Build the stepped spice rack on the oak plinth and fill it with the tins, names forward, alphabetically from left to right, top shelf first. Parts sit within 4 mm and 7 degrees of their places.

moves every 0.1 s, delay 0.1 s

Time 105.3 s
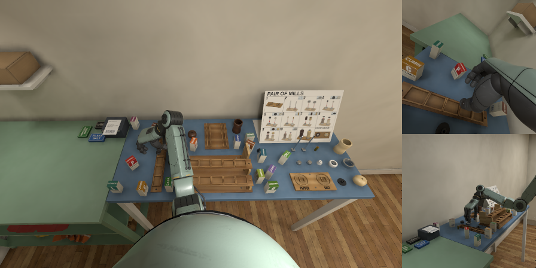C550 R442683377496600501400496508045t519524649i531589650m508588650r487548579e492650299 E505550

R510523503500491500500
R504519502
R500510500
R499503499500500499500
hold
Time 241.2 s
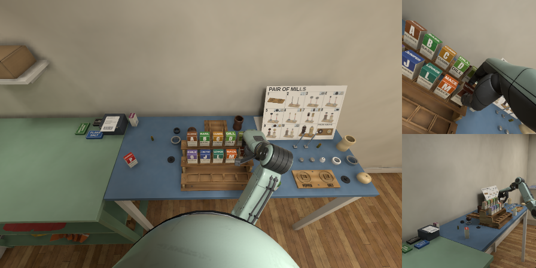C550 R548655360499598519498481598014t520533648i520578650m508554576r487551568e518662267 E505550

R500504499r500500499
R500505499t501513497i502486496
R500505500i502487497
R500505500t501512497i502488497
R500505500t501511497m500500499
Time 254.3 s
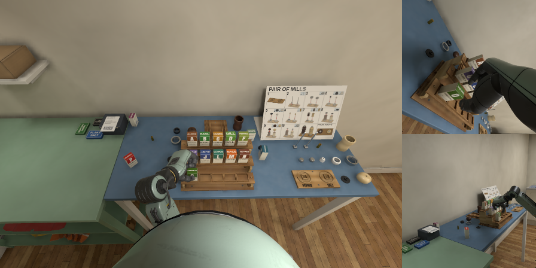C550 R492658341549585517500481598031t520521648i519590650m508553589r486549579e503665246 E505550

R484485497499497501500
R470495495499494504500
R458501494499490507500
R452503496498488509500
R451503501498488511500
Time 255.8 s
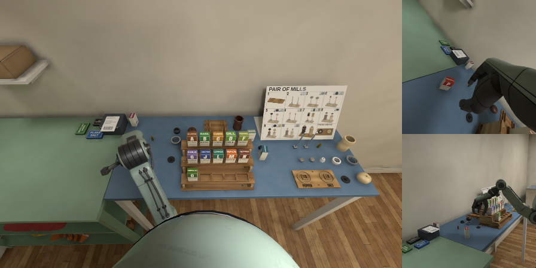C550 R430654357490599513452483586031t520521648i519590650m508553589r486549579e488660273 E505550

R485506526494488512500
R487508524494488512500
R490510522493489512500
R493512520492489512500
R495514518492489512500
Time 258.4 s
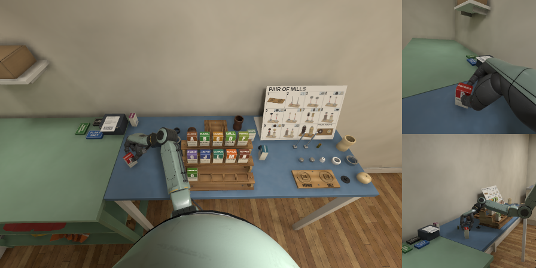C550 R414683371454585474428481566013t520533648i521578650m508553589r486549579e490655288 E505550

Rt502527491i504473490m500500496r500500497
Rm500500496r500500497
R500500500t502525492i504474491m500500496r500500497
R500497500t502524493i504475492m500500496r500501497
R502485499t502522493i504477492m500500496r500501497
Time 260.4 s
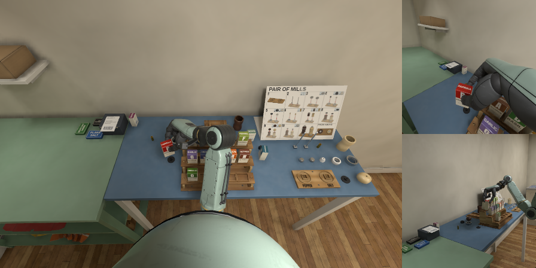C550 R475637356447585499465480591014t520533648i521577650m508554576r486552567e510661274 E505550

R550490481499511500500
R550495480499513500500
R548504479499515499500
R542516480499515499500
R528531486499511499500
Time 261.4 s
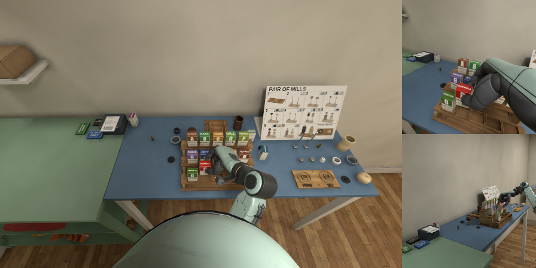C550 R508660343449585515497481598014t520533648i521577650m508554576r486552567e502665243 E505550

R500515500t502513497
hold
hold
hold
R501502500500501499500
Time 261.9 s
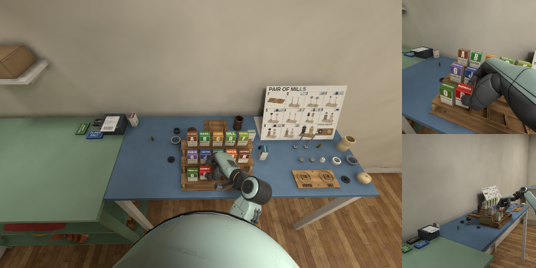C550 R508666343449585515498481598014t520533648i521577650m508554576r486552567e500665241 E505550

R502503500500502500500
R501504500
R500505500
R500506500
R500506500
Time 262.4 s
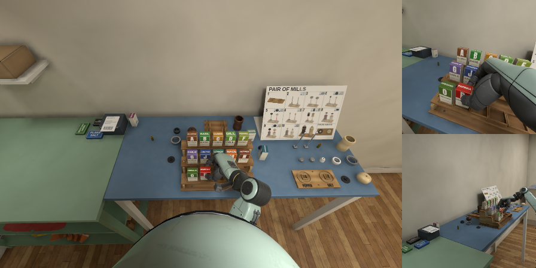C550 R509668343450585516499481598014t520533648i521577650m508554576r486552567e499665240 E505550

R500505499
R500504500
hold
hold
R500501500t501510498i501491498
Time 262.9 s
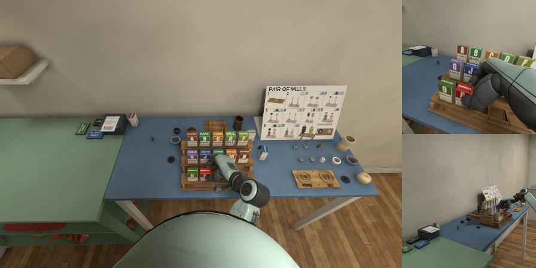C550 R509670343450585516499481598014t520533648i521577650m508554576r486552567e499665239 E505550

Rt500503499i500497499
R500500500t500499500i500501500
hold
Rt500499500
Rt500499500i500501500
Rt500497500i500503500
Rt500493500i499508500m500499504r500499503
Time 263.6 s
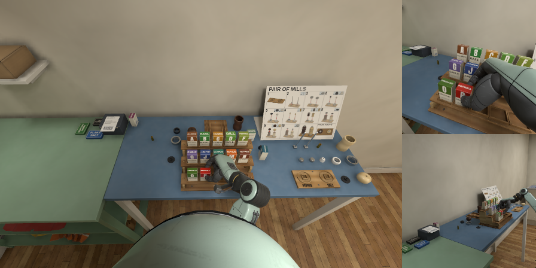C550 R509670343450585516499481598017t520531648i520580650m508554576r486552567e499665239 E505550

Rt500490500i499510500m500499507r500499506
Rt500493500m500501508r500499506
Rm500500507r500499507
Rm499500506r500499506
Rm499499505r500498505
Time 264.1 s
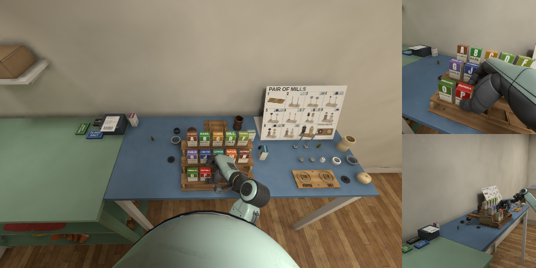C550 R509670343450585516499481598031t520522648i519590650m508553585r486550576e499665239 E505550

Rm500500502
Rm500500502
R500499499
hold
R500499499
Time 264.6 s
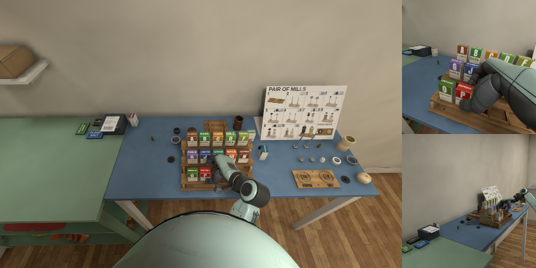C550 R509670343450585516499481598031t520521648i519591650m508553589r486548579e499665239 E505550

R500496499
R500485498
R500474498
R500471498
R500475499
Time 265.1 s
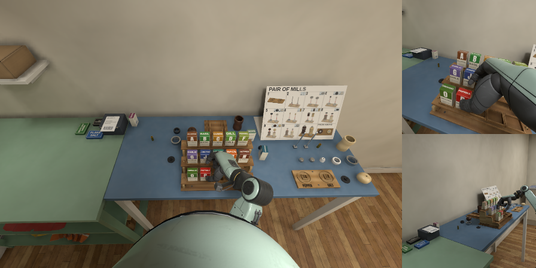C550 R509660342450585516500481598031t520521648i519591650m508553589r486548579e501665243 E505550

R500485500
hold
R499500500500500500500
hold
R500500500 B499500501
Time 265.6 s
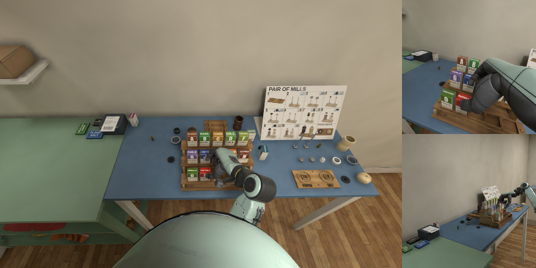C550 R509657342450585516499481598031t520521648i519591650m508553589r486548579e502665245 E505550

B493500509
B482500524
R499499498 B472499535
B471499537
B478499527
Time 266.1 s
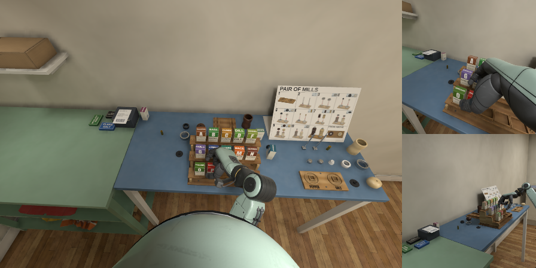C550 R509657341450585516499481598031t520521648i519591650m508553589r486548579e503665246 E505550

B490500512
hold
hold
hold
hold
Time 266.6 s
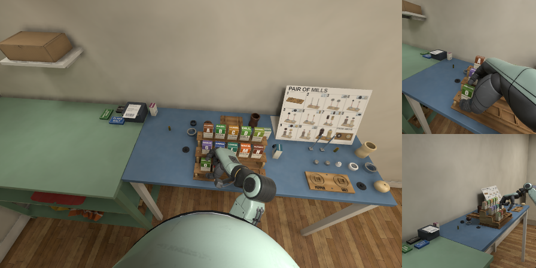C550 R509657341450585516499481598031t520521648i519591650m508553589r486548579e502665243 E505550

hold
hold
hold
hold
hold
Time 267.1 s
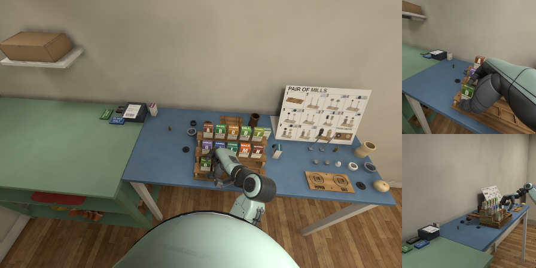C550 R509657341450585516499481598031t520521648i519591650m508553589r486548579e502665244 E505550

R509488501499503498500
R519479504498507495500
R527479507497511493500
R531483509497514492500
R533485510496515491500
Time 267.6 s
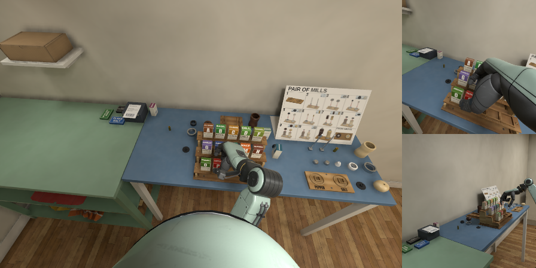C550 R520648344461590520513484598031t520521648i519591650m508553589r486548579e508665253 E505550

R534488511496516492500
R535490513496516492500
R537491514496516492500
R538492515495516493500
R537494516495516493500
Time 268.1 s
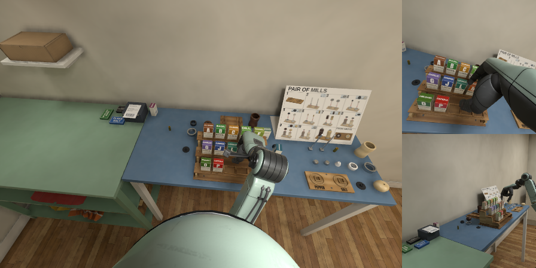C550 R539643351479595522538487592031t520521648i519591650m508553589r486548579e515663264 E505550

R537495517495517493500
R537496517495517493500
R536498517495516493500
R535500518495516493500
R534501518495517493500
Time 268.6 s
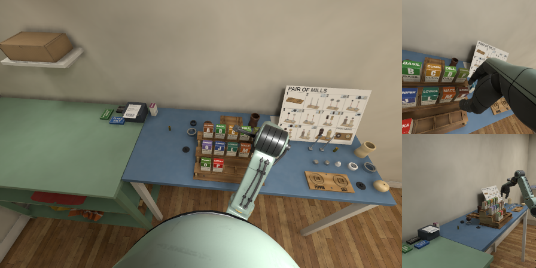C550 R562641361498599515566490575031t520521648i519591650m508553589r486548579e523657282 E505550

R532502518494517494500
R530503518494517494500
R529505518494517494500
R527506517494516495500
R525507517494516495500
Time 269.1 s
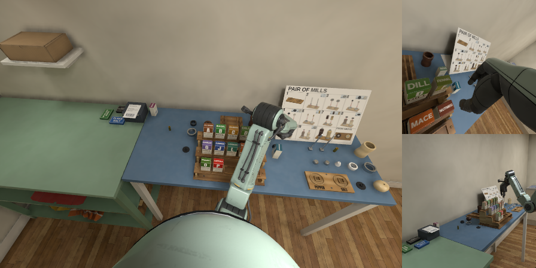C550 R578643370509599504584490554031t520521648i519591650m508553589r486548579e525651292 E505550

R524509516494517496500
R521510515494517496500
R519511514494517496500
R518512513494516497500
R516513513493516498500
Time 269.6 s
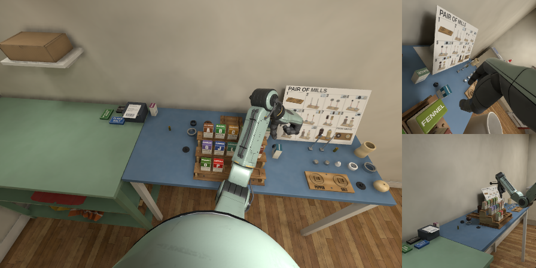C550 R591647377514598489596489525031t520521648i519591650m508553589r486548579e527643305 E505550

R514513511493517498500
R512513510494516499500
R510513509495515499500
R509514507496515499500
R508516506496514500500
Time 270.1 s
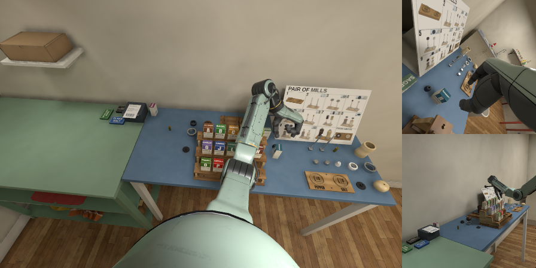C550 R598655383510596472599488493031t520521648i519591650m508553589r486548579e532627320 E505550

R507521505497512500500
R504532503498508500500
R502539501499504500500
R501533500
R500522500501500500500
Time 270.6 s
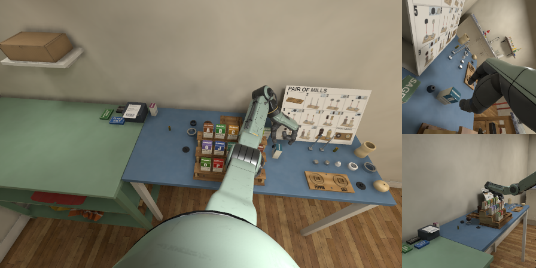C550 R600670384505594467597487479031t520521648i519591650m508553589r486548579e534619325 E505550

R499510500
hold
hold
R500500500
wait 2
R500507500t500502500i500497500
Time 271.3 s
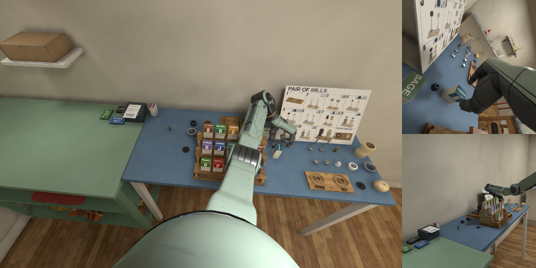C550 R600675384505594468597488480031t520521648i519591650m508553589r486548579e534620325 E505550

R500515501t500506500i500493500
R500518501t500509500i501490500
R500517500t500511500i501489500
R500512500i501494500
R500506500t499502500i500496500
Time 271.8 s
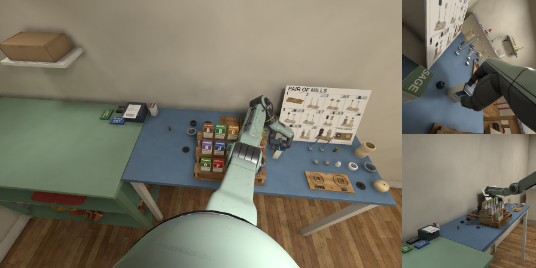C550 R600683384505594467597488479015t520532648i521580650m508553589r486548579e535618326 E505550

R500502500t500502500i500494499
Rt501513496i502483495m500500497r500501498
Rt503524492i504475491m500500496r500500496
Rt503522493i504478492
Rt502521494i503480494m500500496r500500497
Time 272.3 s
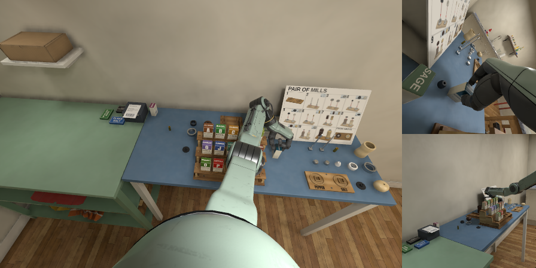C550 R600683384505594468597488480012t520533648i521576650m508553586r487548576e535618326 E505550

Rt502520495m500500496r500500497
R500499500t502519495i503481494m500500496r500500497
R500496500t502517496i503483495m500500496r500501497
R500484500t501515496i502486496m500500496r500501497
R499472499t502513497i502488497r500501497
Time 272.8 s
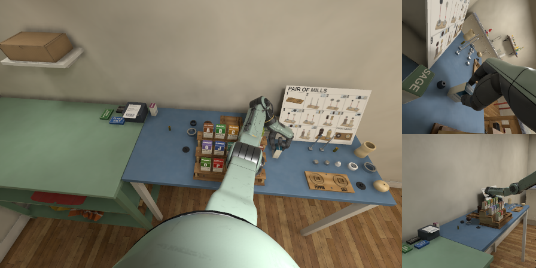C550 R600682384505594467597488480013t520533648i521576650m508553580r486549572e535618326 E505550

R499471495500497500500t501511497i501489497m500500497r500501497
R498476491500494500500t501510498i501490497m500501497
R498479488499494500500t501509498i501491497r500501498
R498480488499494500500i501491498r500502499
R496483486499491500500t501510498
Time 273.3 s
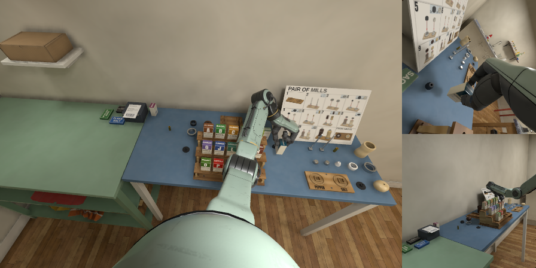C550 R599668380508595468598488488014t520532648i521577650m508554576r486551568e533627320 E505550

R494485482499489500500t502513497i502489497
R494485480500488500500t502512497
R492485478500487500500t501510498i501490497
R490486476499486500500
R488487474499485500500
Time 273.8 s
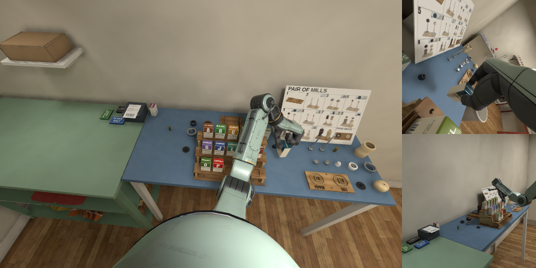C550 R596659370515595471599487511014t520532648i521577650m508554576r486552568e528640308 E505550

R485487473500484500500t501511497
R482487472500483500500
R479488471499482500500
R476490473499482500500t501513497i502488497
R473492476500482500500t501514497i502487497
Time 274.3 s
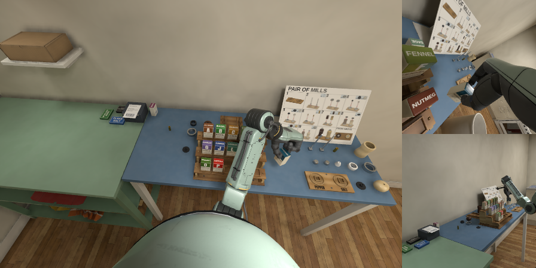C550 R585651353525594479588487546014t520533648i521577650m508554576r486552568e520655287 E505550

R471494479500482500500i502487496
R469496483499482500500t501513497
R467498488499482501500t501511497i502488497
R465500492500482501500i502490497
R464503495500482501500
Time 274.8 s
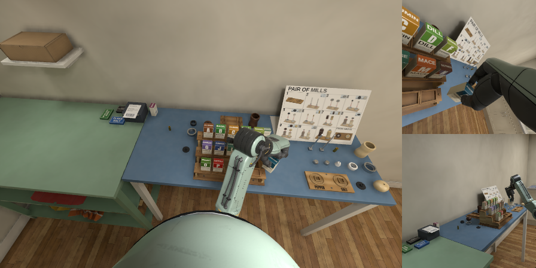C550 R568649344532594489566486574014t520533648i521577650m508554576r486552568e513662271 E505550

R463505499499481501500i501489497
R463506503499481501500t501513497i502487497
R464508507500482501500t501515496i502485496
R465510510500482501500
R467511512500481502500t501514497i502486496
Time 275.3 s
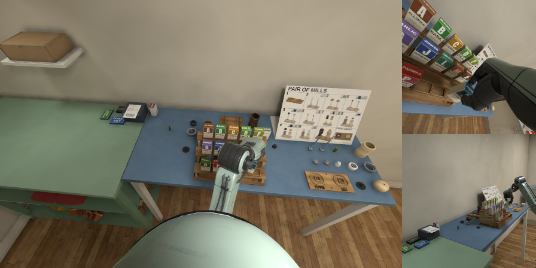C550 R548653346535594500536487592013t520533648i521577650m508554576r486552568e507664260 E505550

R469514513500481502500t501513497i502487496
R472519514500483501500i502488497
R477522513500486501500t501512497i501489497
R486523509500492501500t501511497
R495520504500497501500
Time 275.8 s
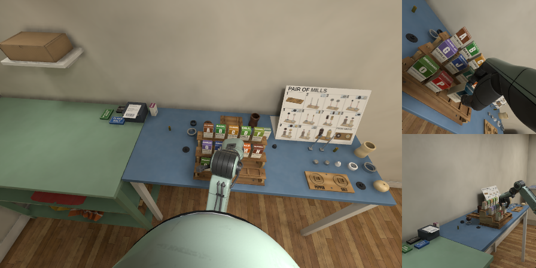C550 R535661352533594508510488599014t520533648i521577650m508554576r486552568e505665253 E505550

R499511501t501510498i502490498
Rt501512497
Ri502489497
Rt501510498i501490497
Rt501509498
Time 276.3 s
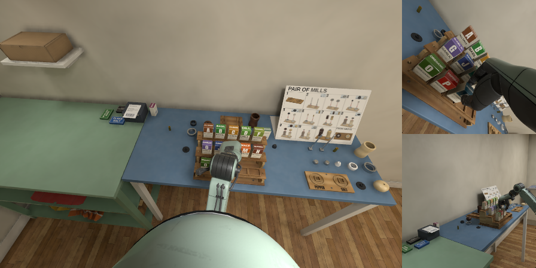C550 R535666353532594509509488599014t520533648i521577650m508554576r486552568e504665250 E505550

Ri501491498
R500501500t501511498
R501502501i501490498
R501503502500501500500t501509498i501490497
R501504501t500507498i501491497
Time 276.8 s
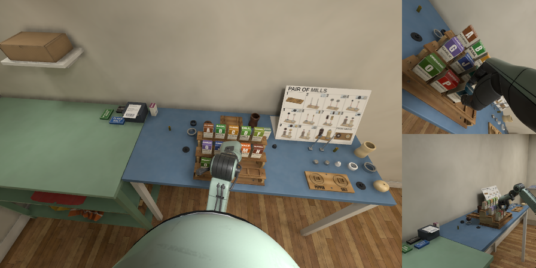C550 R535666353532594509509488599014t520533648i521577651m508554576r486552568e504665250 E505550

R500505500t500505499i501494498
R500506500t500507499m500500501r500499500
R500506500t501511498i501491498
R500505500t501514497i501488497
R500503500
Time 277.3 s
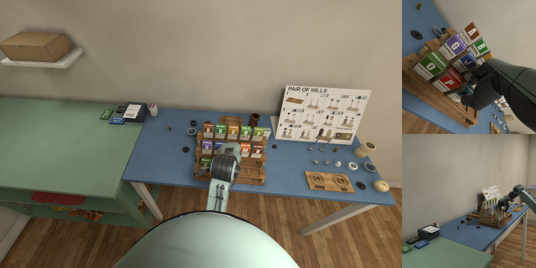C550 R535669353532594508510488599014t520533649i521577650m508554576r486551568e504665248 E505550

R500502500t501511497i502489497m500500499
Rt501510498i501490498r500501500
Rt501509498i501491498
hold
Rt501505499i501494499
Rt500501500i500499500
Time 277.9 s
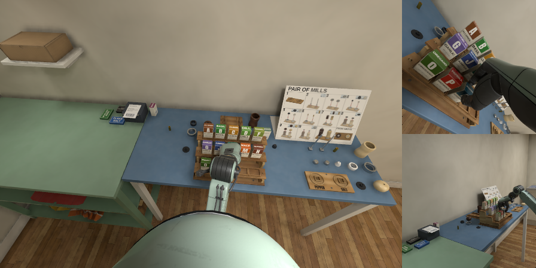C550 R535670353532594508510488599014t520533649i520577650m508554576r486552568e503665248 E505550

R500499500t500499500i500501500r500499500
hold
Rt500499500i500501500
Rt500499500
Rt500496500i499504500
Rt500493500i499508499m500500502r500499505
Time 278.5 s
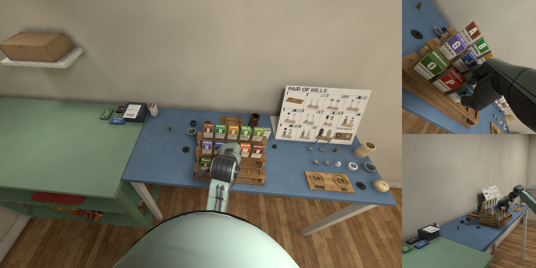C550 R535670353532594508510488599018t520530649i520580651m508554576r486551568e504665248 E505550

Rt500491500i499510499m500498509r500499506
Rt500490500i500511500m500498509r500499506
Rt500489500i500511500m500499509r500499506
Rm500501506r500499505
Rt500496500r500499504
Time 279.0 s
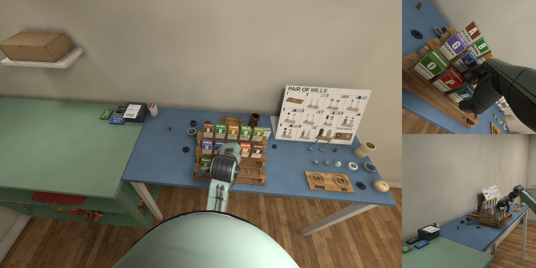C550 R535670353532594508510488599038t520517649i520595650m508552586r487549576e504665248 E505550

Ri500502500
Rm500500501
Rr500500501
Ri500501500
hold
hold
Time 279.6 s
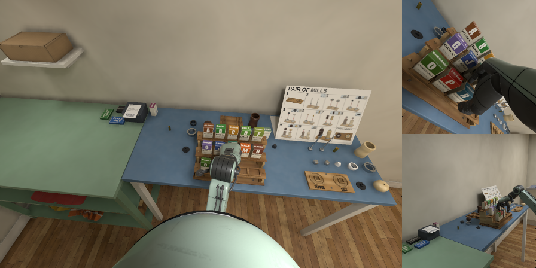C550 R535670353532594508510488599042t520514649i519598650m508552589r487549580e504665248 E505550

R500499499
hold
R500499499
R500493499
R500481498i500499500
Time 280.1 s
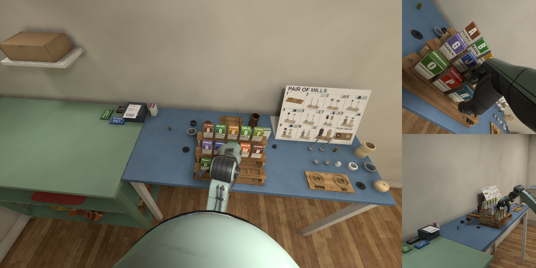C550 R535668353532594508510488599042t520514649i519598650m508552589r487549580e504665248 E505550

R500469498
R501461498500501501500
R509460498500504502500
R523465497500509503500
R534472497501514504500
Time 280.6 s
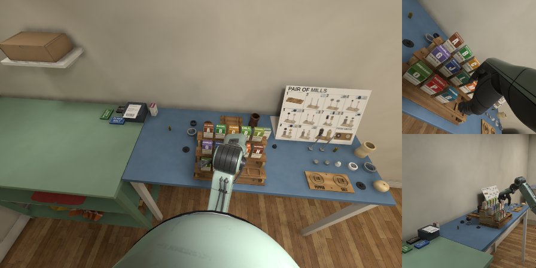C550 R538651352531595508514487598042t520514649i519597650m508552589r487549580e507664260 E505550

R540480499502517505500
R543487501502517505500
R545491503502518504500
R546494507502518504500
R545497512503518504500
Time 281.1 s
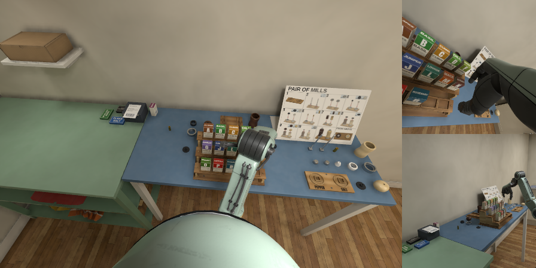C550 R563642353522598502549487586042t520514649i519597650m508552589r487549580e518659278 E505550

R544500516503518503500
R542503521503518503500
R537505526504518503500
R533508530504518503500
R529511534504517503500
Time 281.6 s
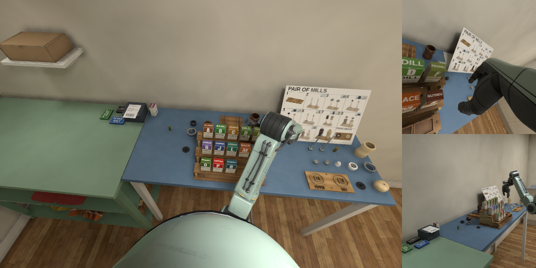C550 R585644365514599502576488563042t520514649i519597650m508552589r487549580e527652289 E505550

R524513539504517502500
R518515542504518502500
R513517544504518503500
R508518544505517503500
R504518543505516502500
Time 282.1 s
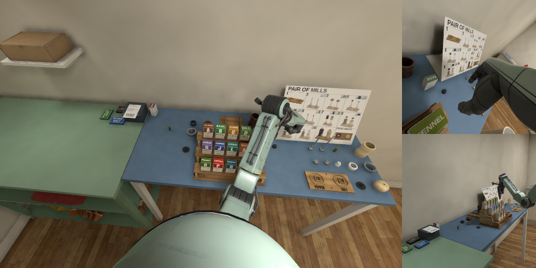C550 R594652387508600504594491533042t520514649i519597650m508553589r487549580e531642304 E505550

R500519541505516501500
R497519538505516501500
R495520536504515502500
R494521531504513501500
R493522526504511501500
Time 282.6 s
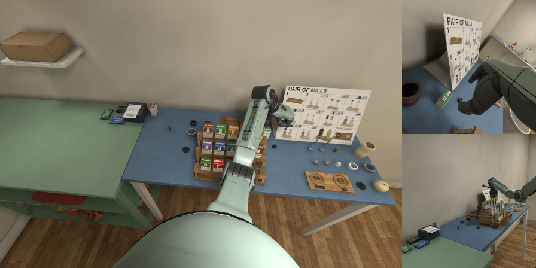C550 R594663407506599509600494504042t520514649i519597650m508552589r487549580e530629318 E505550

R493524522503509501500
R495523515502506500500
R497522506
R499515501
hold
